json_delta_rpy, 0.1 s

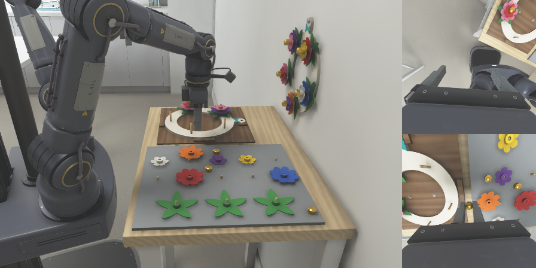R 423 -110 73, -1 0 -100, -31 -95 0, 17. L 299 278 252, 0 0 -100, 0 -100 0, 110. Base. Camera 127 -875 473, 33 82 -47, 93 -37 1

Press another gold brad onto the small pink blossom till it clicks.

{"right": {"position": {"x": 15.2, "y": 16.6, "z": 0.4}, "grip": 0.00}}
